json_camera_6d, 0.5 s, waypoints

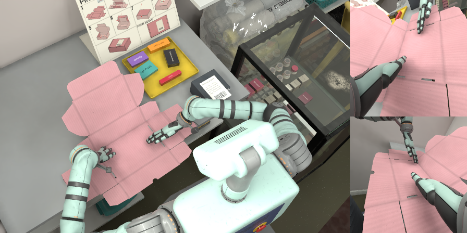R -23 113 1632, -3 84 55, -100 -7 5, 21, tips 46 87 62, 22 118 85, 5 124 90. L -264 196 1556, 5 71 70, -12 70 -71, 25, tips 46 -87 62, 23 -120 82, -2 -130 84. Base. Camera 2340, 7 -48 -87
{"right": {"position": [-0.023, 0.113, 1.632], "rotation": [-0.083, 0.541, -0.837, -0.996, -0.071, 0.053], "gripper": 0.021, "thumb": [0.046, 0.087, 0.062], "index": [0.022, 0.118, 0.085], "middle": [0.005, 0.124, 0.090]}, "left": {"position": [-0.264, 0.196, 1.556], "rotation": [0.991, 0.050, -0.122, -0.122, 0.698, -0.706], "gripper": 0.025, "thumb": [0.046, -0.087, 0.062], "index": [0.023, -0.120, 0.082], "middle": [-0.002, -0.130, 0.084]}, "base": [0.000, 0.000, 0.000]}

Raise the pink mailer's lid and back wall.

{"right": {"position": [-0.022, 0.114, 1.635], "rotation": [-0.090, 0.539, -0.838, -0.996, -0.055, 0.072], "gripper": 0.017, "thumb": [0.047, 0.088, 0.063], "index": [0.022, 0.120, 0.081], "middle": [0.001, 0.117, 0.096]}, "left": {"position": [-0.268, 0.191, 1.564], "rotation": [0.993, 0.030, -0.111, -0.102, 0.675, -0.731], "gripper": 0.022, "thumb": [0.046, -0.087, 0.062], "index": [0.023, -0.120, 0.081], "middle": [-0.010, -0.123, 0.089]}, "base": [0.000, 0.000, 0.000]}
